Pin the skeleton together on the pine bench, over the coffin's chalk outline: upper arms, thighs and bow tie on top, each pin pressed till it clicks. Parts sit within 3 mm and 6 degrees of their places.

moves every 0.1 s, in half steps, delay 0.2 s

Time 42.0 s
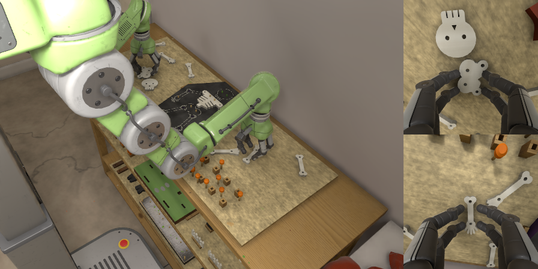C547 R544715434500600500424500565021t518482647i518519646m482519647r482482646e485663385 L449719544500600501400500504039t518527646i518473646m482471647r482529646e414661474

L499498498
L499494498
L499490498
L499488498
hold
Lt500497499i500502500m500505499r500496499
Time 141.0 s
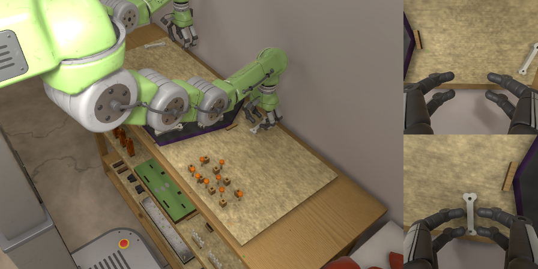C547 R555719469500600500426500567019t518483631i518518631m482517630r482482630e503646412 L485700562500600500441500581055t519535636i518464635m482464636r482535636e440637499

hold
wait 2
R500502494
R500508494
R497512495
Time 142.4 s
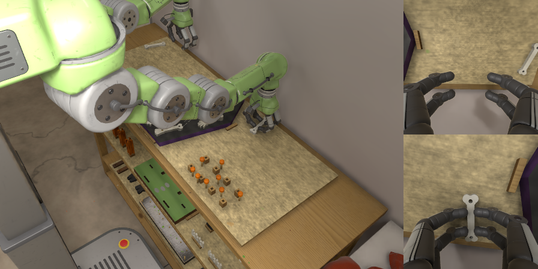C547 R555722469500600500426500567008t518488631i518512631m482512631r482489631e503644412 L485700562500600500441500581055t519535636i518464635m482464636r482535636e439637499

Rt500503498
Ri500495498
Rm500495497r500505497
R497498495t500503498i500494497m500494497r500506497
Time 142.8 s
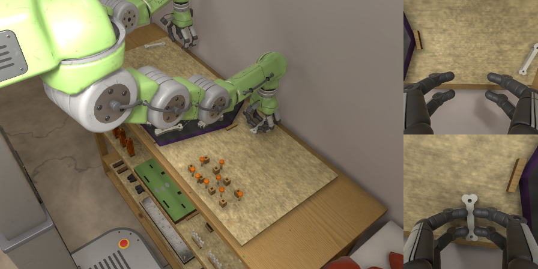C547 R555722469500600500426500567007t518488630i518511630m482512630r482489630e503644412 L485700562500600500441500581055t519535636i518464635m482464636r482535636e439637499

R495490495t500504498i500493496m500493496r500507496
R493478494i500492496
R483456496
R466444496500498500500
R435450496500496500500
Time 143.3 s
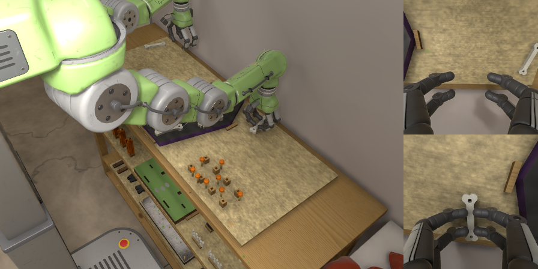C547 R554718468500600500426500567007t518488630i518511630m482512630r482489630e501648411 L485700562500600500441500581055t519535636i518464635m482464636r482535636e439637499

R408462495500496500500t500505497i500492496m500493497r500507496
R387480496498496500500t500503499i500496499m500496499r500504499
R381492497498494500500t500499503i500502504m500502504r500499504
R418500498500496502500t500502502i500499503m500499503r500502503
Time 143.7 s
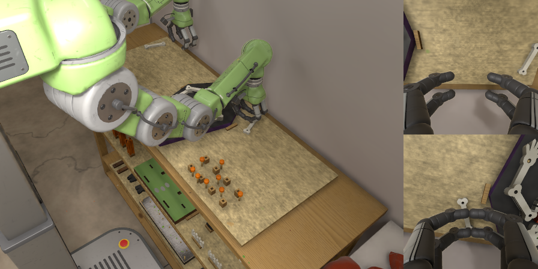C547 R537710468501600500424500565000t518492628i518505627m482506627r482494628e490658406 L485700562500600500441500581055t519535636i518464635m482464636r482535636e439637499

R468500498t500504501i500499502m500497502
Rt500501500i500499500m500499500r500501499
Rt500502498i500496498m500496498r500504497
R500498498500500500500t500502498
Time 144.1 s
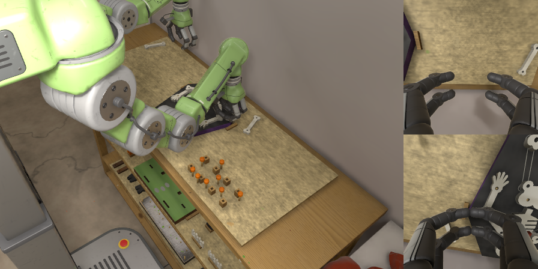C547 R527710468500600500423500564000t518492631i518506631m482507631r482493631e484662404 L485700562500600500441500581055t519535636i518464635m482464636r482535636e440637499

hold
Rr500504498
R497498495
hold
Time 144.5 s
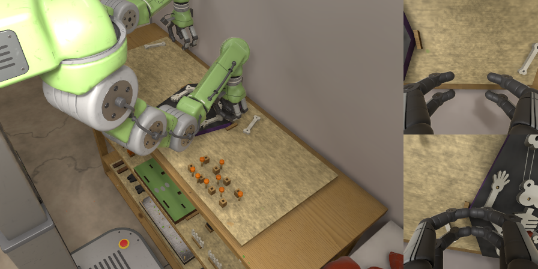C547 R527710468501600500423500564000t518493630i518505630m482506631r482494630e484662404 L485700562500600500441500581055t519535636i518464635m482464636r482535636e440637499

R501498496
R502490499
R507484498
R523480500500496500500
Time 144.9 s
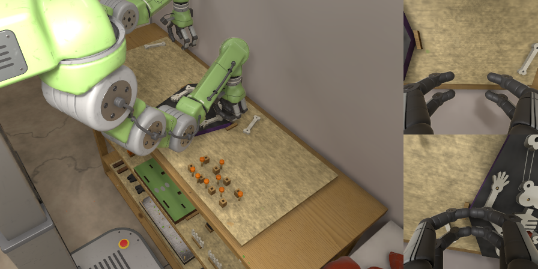C547 R527710468500600500423500564000t518493630i518505630m482506631r482494630e485662404 L485700562500600500441500581055t519535636i518464635m482464636r482535636e440637499

R545482501500490500500t500502499i500498499m500498499r500503499
R573492506500486500500t500498499i500502499m500502499r500499499
R587506506500484500500t500492500i500509500m500508500r500492500
R579520506500486500500t500490500i500512500m500511500r500488500
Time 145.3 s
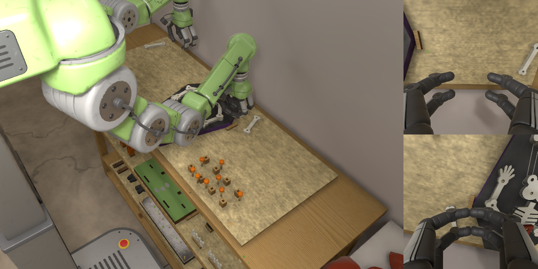C547 R536707469500600500420500560000t518492630i518506630m482507631r482494631e490657408 L485700562500600500441500581055t519535636i518464635m482464636r482535636e440637499

R559530503500490500500i500510501
R533538500
R511538499502498499500r500499500
R499532496
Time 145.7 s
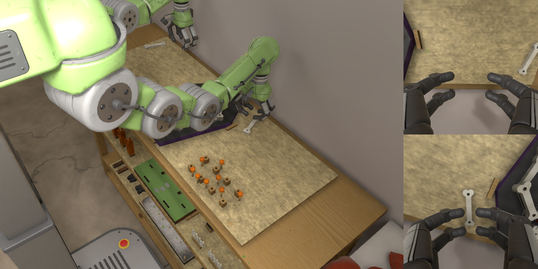C547 R549713471499600499415500553018t518482630i518517630m482517631r482483631e499649412 L485700562500600500441500581055t519535636i518464635m482464636r482535636e439637499

R497524495
R499514496
hold
R499500498
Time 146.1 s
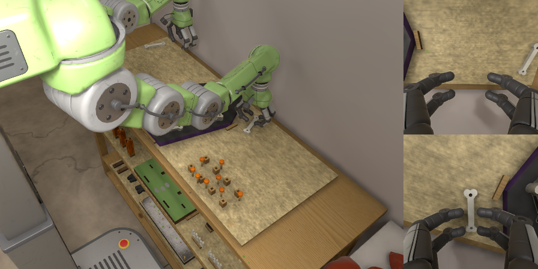C547 R549718471500600500415500553019t518482630i518518631m482518631r482483630e499649412 L485700562500600500441500581055t519535636i518464635m482464636r482535636e439637499

hold
hold
hold
hold
hold
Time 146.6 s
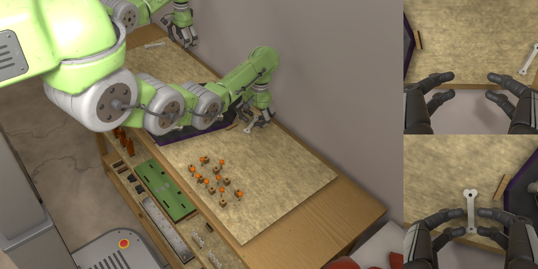C547 R549719471500600500415500553019t518482630i518518631m482518631r482483630e499649412 L485700562500600500441500581055t519535636i518464635m482464636r482535636e439637499

hold
R499502496
R497508495
R497514495
R497516495t500504500i500497500m500497500r500503500
R499510496t500506500i500495500m500495500r500505500
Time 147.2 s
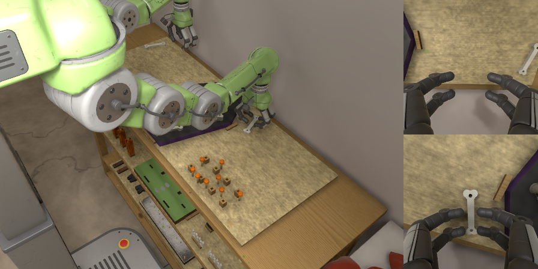C547 R549721471500600500415500553019t518482630i518518631m482518631r482483630e499649412 L485700562500600500441500581055t519535636i518464635m482464636r482535636e439637499

R499504496i500495500m500495500r500505500
Rt500504500i500495500m500495500r500505500
Ri500495500m500495500r500505500
Rt500498500i500499500m500499500r500501500
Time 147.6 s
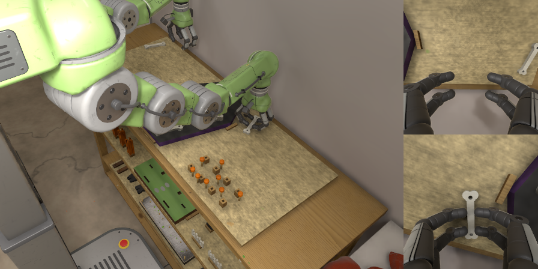C547 R549722471500600500415500553008t518488631i518512631m482513631r482488631e499649412 L485700562500600500441500581055t519535636i518464635m482464636r482535636e439637499

Rt500500499i500496498m500497498r500503498
Rt500502497i500495496m500495496r500505496
Rt500502498m500495497r500505497
Ri500496498
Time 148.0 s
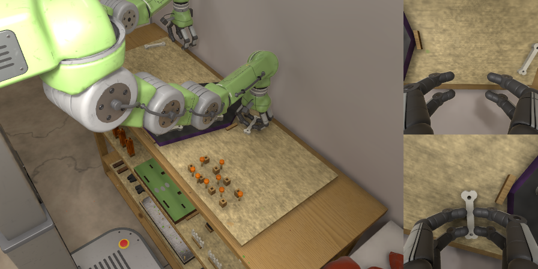C547 R549722471500600500415500553007t518488630i518511630m482512630r482489630e499649412 L485700562500600500441500581055t519535636i518464635m482464636r482535636e439637499

Rt500502499m500495498r500506497
Rt500503499i500495498m500494497r500507497
Ri500494497m500493496r500508496
Rt500504498
hold
R499496496
R499492496
R499486498
R499480498
R499474496
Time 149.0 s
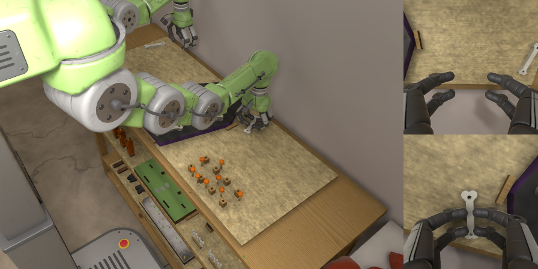C547 R549722470500600500415500553007t518488630i518511630m482512630r482489630e499649411 L485700562500600500441500581055t519535636i518464635m482464636r482535636e439637499

R499470496
R497466495
R491466496
R483470496
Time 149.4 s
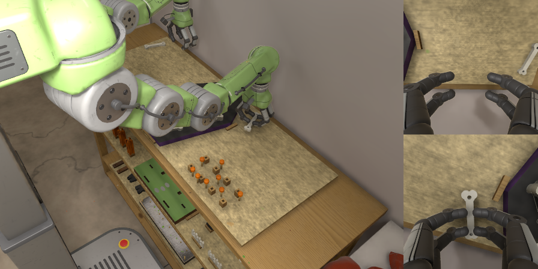C547 R549716470500600500415500553007t518488630i518511630m482512630r482489630e498650411 L485700562500600500441500581055t519535636i518464635m482464636r482535636e439637499

R468474496
R453480496500502502500
R437486496500504502500
R427492496500506500500
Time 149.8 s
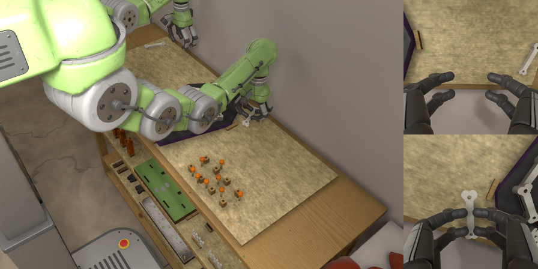C547 R544711470500600500415500553007t518488630i518511630m482512630r482489630e494653409 L485700562500600500441500581055t519535636i518464635m482464636r482535636e439637499

R417496495
R413498494500504502500
R413498494500506502500
R412498496498506501500
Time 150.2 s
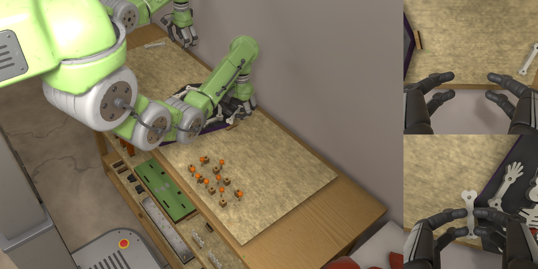C547 R526709470500600501417500556007t518488630i518511630m482512630r482489630e485661406 L485700562500600500441500581055t519535636i518464635m482464636r482535636e439637499

R414498497498506500500
R414500497500504500500
R417500495500504502500
R421500494500504502500
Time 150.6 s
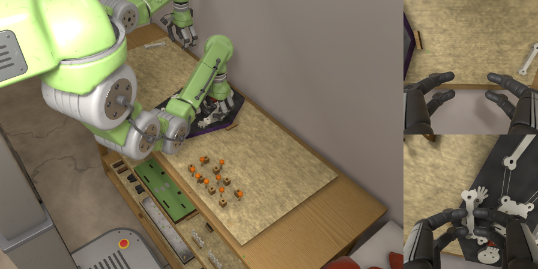C547 R511709470501600500420501559007t518488630i518511630m482512630r482489630e476666402 L485700562500600500441500581055t519535636i518464635m482464636r482535636e440637499

R435504496500504502500
R450510495500504502500
R466510497
R478512497
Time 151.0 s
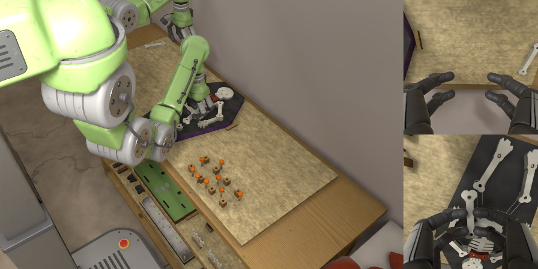C547 R496710469500600500421500562007t518488630i518511630m482512630r482489630e470668399 L485700562500600500441500581055t519535636i518464635m482464636r482535636e440637499

R490510498
R497510497
hold
R499502496
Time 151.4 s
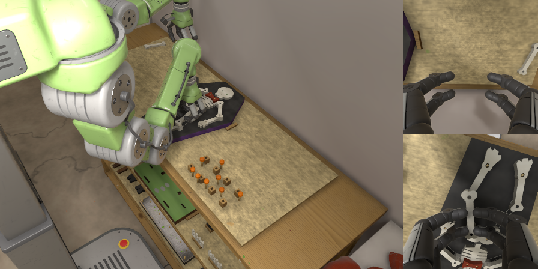C547 R492713469500600500422500562007t518488630i518511630m482512630r482489630e468669398 L485700562500600500441500581055t519535636i518464635m482464636r482535636e440637499

hold
hold
R500498498
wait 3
R500500498
hold
hold
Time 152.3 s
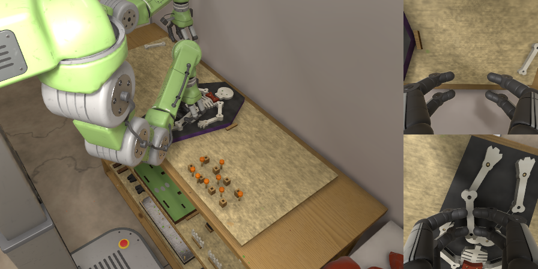C547 R492713469500600500422500562007t518488630i518511630m482512630r482489630e468669398 L485700562500600500441500581055t519535636i518464635m482464636r482535636e440637499

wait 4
Lt500495495i500506495m500506495r500495495
R499502498 Lt500489495i500511495m500511495r500489495
R499506498 Lt500490496i500511496m500512496r500489496
R499508498 Li500509499m500509499r500491499
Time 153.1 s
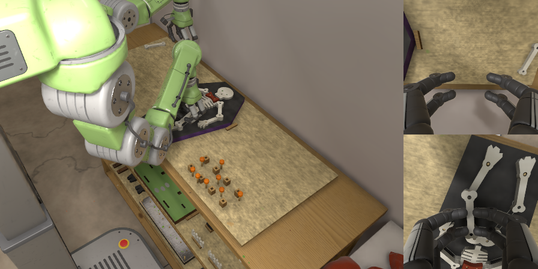C547 R492714470500600500422500562007t518488630i518511630m482512630r482489630e468669398 L485700562500600500441500581040t518527631i518472631m482472631r482528631e440637499

R501508496 Lt500497500
Rt500503499i500495498m500495498r500506497 Lt500496500i500505500m500505500r500495500
Rt500501499i500498499m500498499r500502499 Lt500495500i500505500m500505500r500495500
Rt500499500i500501500m500501500r500499500 Lt500497500
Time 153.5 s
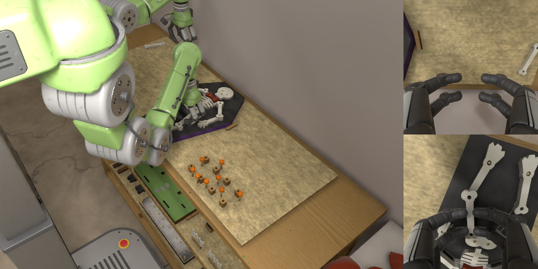C547 R492715469500600500422500562007t518488630i518511630m482512630r482489630e468670398 L485700562500600500441500581028t519523631i518479631m482479631r482521631e440637499

R499498498t500498500 Lt500497500r500498500
Rt500497500i500503500m500503500r500497500 Lt500501499i500502499m500502499r500498499
R499488498t500497500i500503500m500503500r500497500 Lt500498499i500506498m500506498r500495498
R499474498i500504500m500503500r500496500 Lt500500499i500501500m500501500r500499500
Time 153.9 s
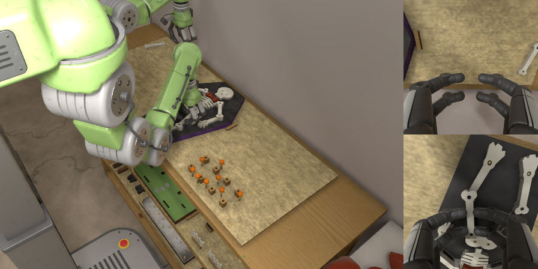C547 R492715469500600499422500562011t518486630i518513630m482513630r482487630e468670398 L485700562500600500441500581020t518519630i518483630m482483630r482517630e440637499

R499456498 Lt500498501i500498501m500498501r500502501
R499446498 Lt500499501i500497501m500497501
R500450498t500499501
R500466498
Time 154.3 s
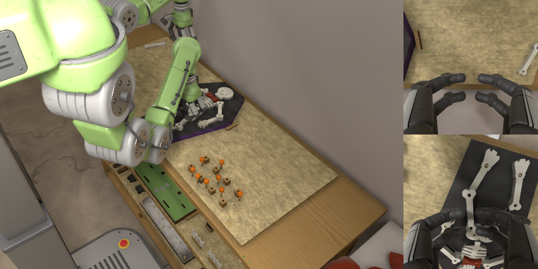C547 R492708470500600500422500562015t518484630i518516630m482516630r482484630e469668399 L485700562500600500441500581019t519518631i518483630m482483631r482517631e440637499

R501482496500500500500
hold
R499498498
hold
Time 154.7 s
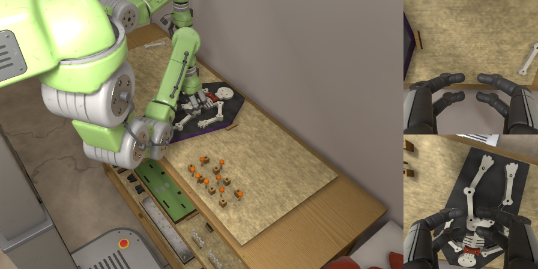C547 R492703469500600500422500562017t518483631i518516630m482516630r482483630e469666400 L485700562500600500441500581019t519518631i518483631m482483631r482518631e440637499

hold
B499505500
B498514500
B497526500
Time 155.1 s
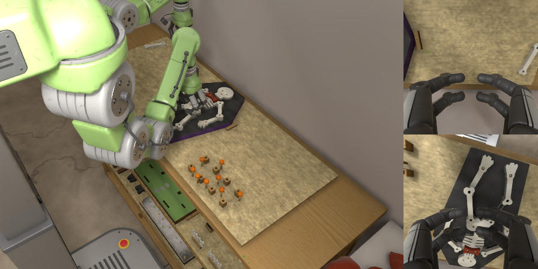C547 R491703470499600500422499562017t518483631i518516630m482516630r482483630e469666401 L484700563500600500441500581019t519518631i518483631m482483631r482518631e439637500

B495535500
B494544501
B493550501
B492554501
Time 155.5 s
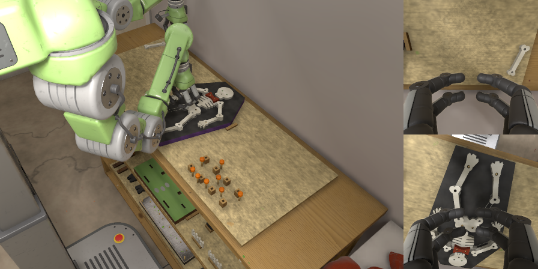C547 R480703481500600500422500562017t518483631i518516630m482516630r482483630e459666410 L473700574500600500441500581019t519518631i518483631m482483631r482518631e430637509

B492556500
B492556500
B493555500
B493551500
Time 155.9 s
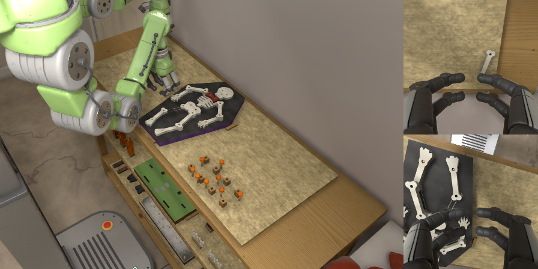C547 R465703497500600500422500562017t518483631i518516630m482516630r482483630e443666427 L458700589500600500441500581019t519518631i518483631m482483631r482518631e413637526

B494545500
B494537501
B496528501
B498518500
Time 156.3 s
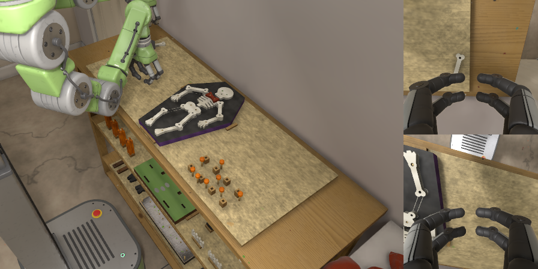C547 R450703512500600500421500562017t518483631i518516630m482516630r482483630e429666441 L443701605500600499441501581019t519518631i518483631m482483631r482518631e400637540

hold
hold
hold
hold
